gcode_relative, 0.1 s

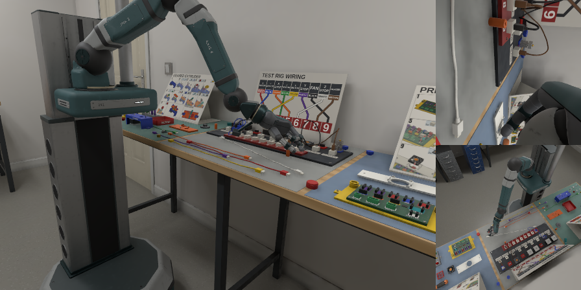R 645 341 77, 80 -15 -58, 18 98 0, 9, tips 15 30 124, 15 64 126, 6 43 74. Base. Camera 1012 -367 297, -67 69 -27, 71 71 3

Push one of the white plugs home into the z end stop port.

G91 G1 X0.7 Y0.0 Z-3.9 A0.0 B0.0 C0.0 S8.9
